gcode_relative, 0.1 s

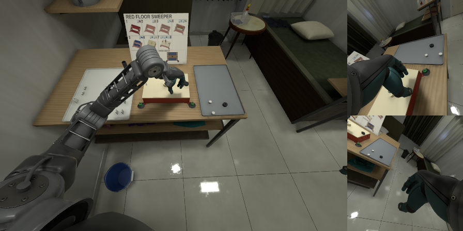R 451 -408 1076, 0 0 -100, 95 30 0, 36, tips 15 21 124, 24 72 126, 6 72 125, -10 41 66. L 563 212 1006, 0 0 -100, -96 28 0, 40, tips 15 -19 125, 24 -75 126, 7 -75 126, -10 -40 66. Base. Head 29 61. Camera 217 32 1444, 42 23 -88, 49 -87 0

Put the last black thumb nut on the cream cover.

T1 G91 G1 X0.0 Y0.0 Z0.0 A0.0 B0.0 C0.0 S36.2
T2 G91 G1 X13.1 Y-22.6 Z-8.3 A-0.2 B0.1 C0.3 S40.4
